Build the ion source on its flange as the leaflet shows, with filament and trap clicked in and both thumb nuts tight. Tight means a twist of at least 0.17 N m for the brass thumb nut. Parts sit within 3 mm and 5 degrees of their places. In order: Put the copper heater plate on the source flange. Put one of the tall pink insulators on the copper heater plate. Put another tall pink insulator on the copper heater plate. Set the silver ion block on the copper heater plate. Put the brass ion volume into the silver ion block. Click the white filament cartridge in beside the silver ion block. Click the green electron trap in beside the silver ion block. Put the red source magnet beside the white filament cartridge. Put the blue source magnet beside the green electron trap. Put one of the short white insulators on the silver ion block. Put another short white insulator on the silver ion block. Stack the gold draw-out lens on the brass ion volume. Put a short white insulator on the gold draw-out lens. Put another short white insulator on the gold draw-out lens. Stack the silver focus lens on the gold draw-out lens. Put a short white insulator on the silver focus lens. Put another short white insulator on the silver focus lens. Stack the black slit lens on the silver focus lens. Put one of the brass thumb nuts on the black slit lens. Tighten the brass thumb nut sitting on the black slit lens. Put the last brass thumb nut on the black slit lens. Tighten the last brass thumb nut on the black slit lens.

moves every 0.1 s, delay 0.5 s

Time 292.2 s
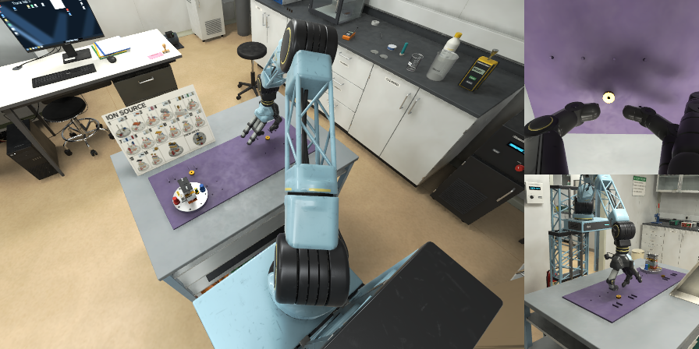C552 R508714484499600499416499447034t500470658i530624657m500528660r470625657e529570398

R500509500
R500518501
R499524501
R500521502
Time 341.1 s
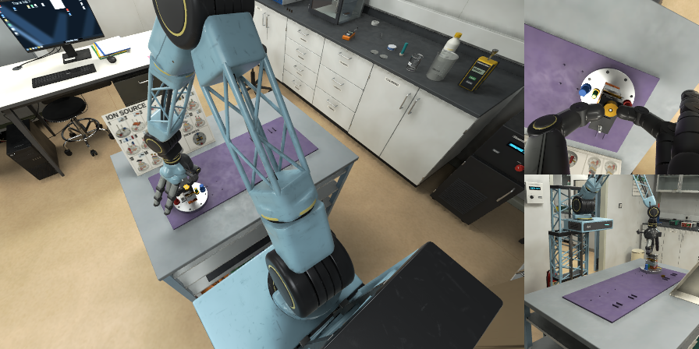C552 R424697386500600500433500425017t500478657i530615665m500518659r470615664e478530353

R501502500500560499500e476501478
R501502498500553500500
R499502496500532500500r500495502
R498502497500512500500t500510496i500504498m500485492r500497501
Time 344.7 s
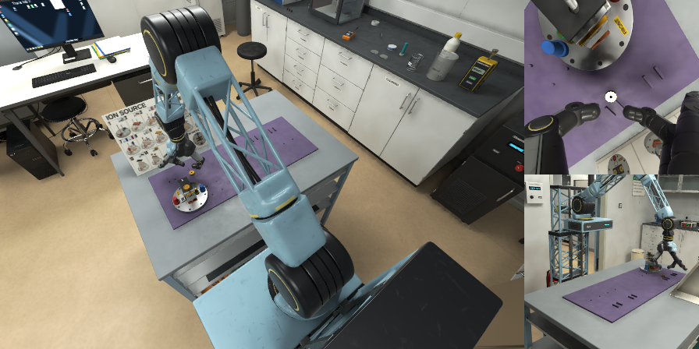C552 R417713426500600500402500520034t500470658i530622660m500528660r470623659e463554369

R501509500
R501518500
R501524500e491515505
R501522500
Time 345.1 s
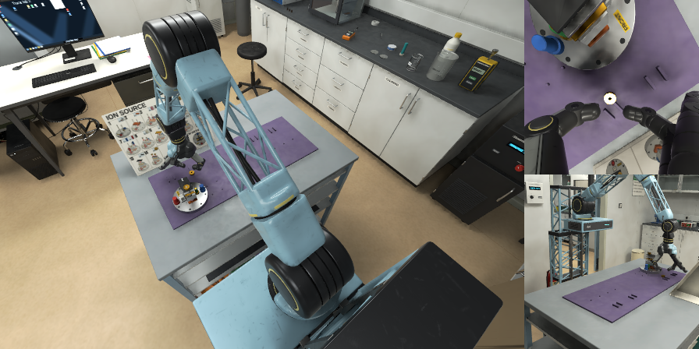C552 R416714426500600500402500519034t500470658i530622660m500528660r470623659e463555370

R501517499
R501512499
R500506500
hold
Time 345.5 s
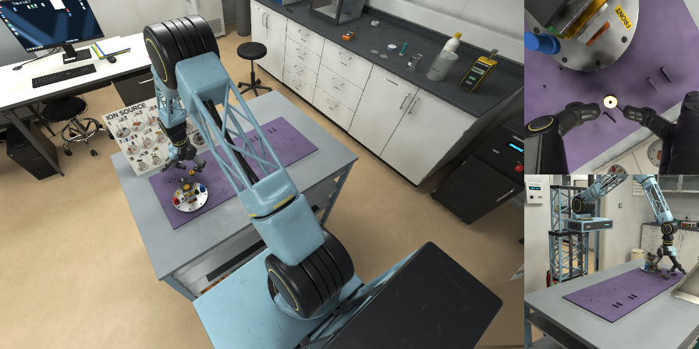C552 R417720426500600499402500519034t500470658i530622660m500528660r470623659e461559371

hold
Rt500503500i500503497m500497500r500502498
Rt500505500m500496500
Rm500496500
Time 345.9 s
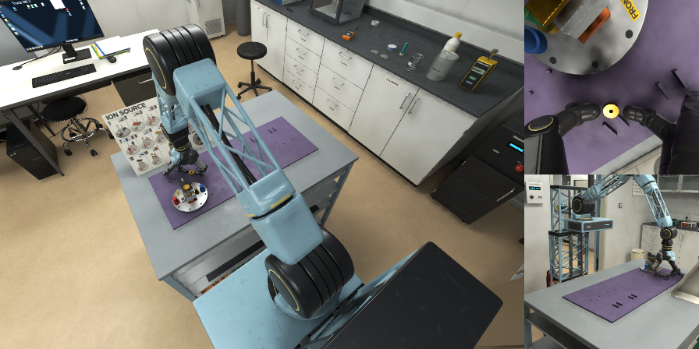C552 R417725426500600500402500519034t500470658i530622660m500528660r470623659e459562373

Rt500504500m500496500
Rm500496500
Rt500503500m500496501
Rt500503500m500496501
Rt500499500m500495500
Rt500500499m500498499
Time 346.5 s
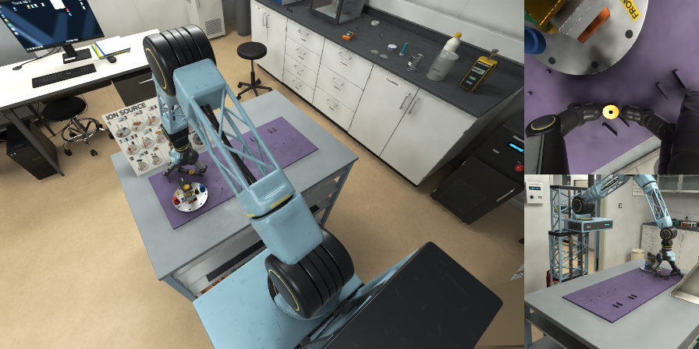C552 R417725426500600500402500519026t500474658i530621660m500524660r470622660e459562373

Rt500502498i500501499m500495497r500501499
R500496500t500505497i500497503m500492496r500496503
R500490500t500506497i500493506m500492496r500493506
R500480500t500506498i500492506m500491496r500492506
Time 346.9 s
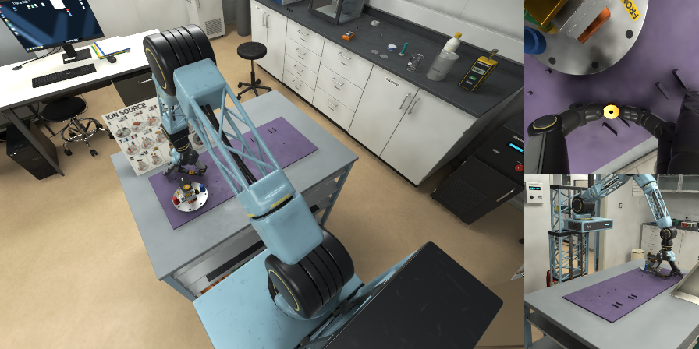C552 R417725426500600500402500519020t500476658i530621660m500520660r470622660e459562373

R500470500t500506498i500492506r500495504
R500458500i500494504r500496503
R501450499500498500500i500494504r500496503
R500453497500494500500r500497502
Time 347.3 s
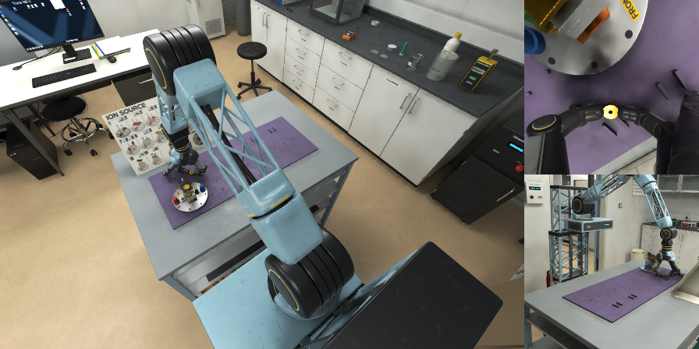C552 R417725425500600500402500519019t500476657i530619662m500518659r470617664e460561372

R501463494500490500500i500496503
R501478492499486499500
R501487490499482499500i500499501
R500494489500480500500i500502499
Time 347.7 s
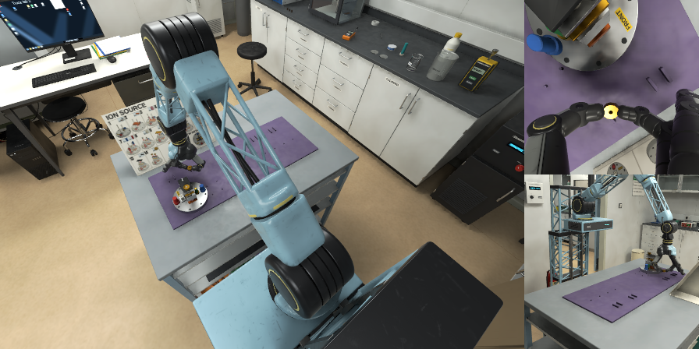C552 R417709425500600500402500518018t500477657i530609670m500518659r470610669e464551367

R500497488500480500500
R501498488500481500500
R501497489499481500500
R501497489499481500500
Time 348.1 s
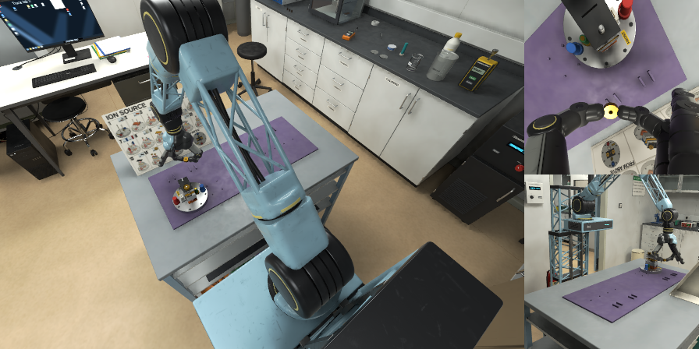C552 R417698423500600500400500504018t500477657i530606672m500518659r470606672e469543363

R501497489500481500500
R501498488500481500500
R501498488500480500500
R501497488500480500500
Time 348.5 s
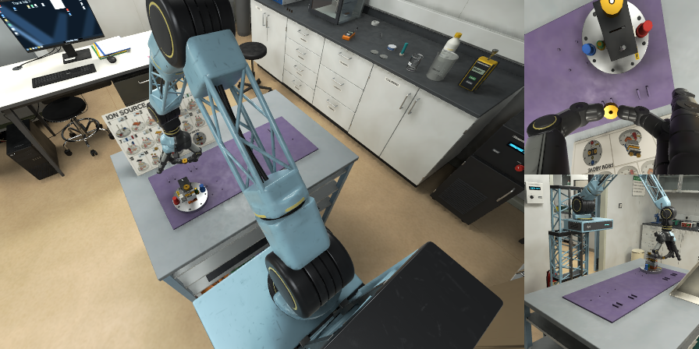C552 R417697418500600500403500476018t500477657i530607671m500518659r470606672e473541363

R501497489500480500500
R501497488499481500500
R501497489499481500500
R501497489500481500500
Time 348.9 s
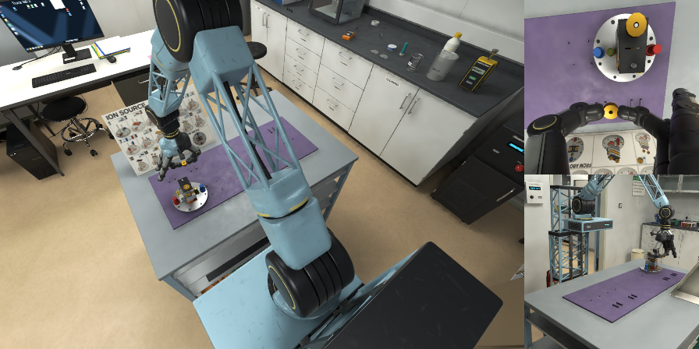C552 R418696413500600500413500450018t500477657i530608670m500518659r470605672e476539363

R501498488500481500500
R500498487500480500500
R501497489500480500500
R501497489500481500500
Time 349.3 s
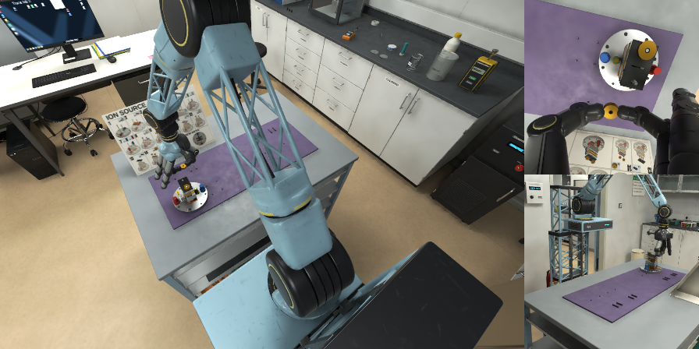C552 R418694409500600500430500428018t500477657i530608670m500518659r470605672e479538363

R501497488500481500500
R500497489499482500500
R501498490499482500500
R501498491500484500500
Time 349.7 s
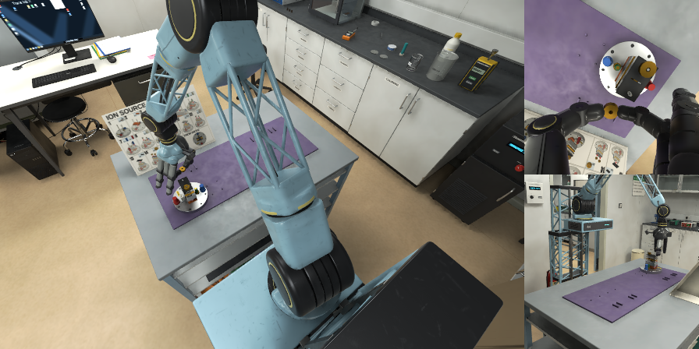C552 R418694404500600500453500412018t500477657i530608670m500518659r470605672e482536363

R501498492500486500500
R500498493500489500500
R501499494500491500500
R500502495500493500500
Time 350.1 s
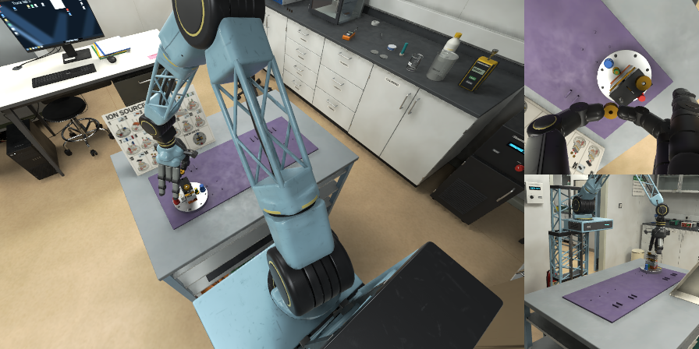C552 R418692400500600500478500403018t500477657i530608670m500518659r470605672e485535364

R500505497500496500500
R500505499499498500500
hold
R500499500500500500500
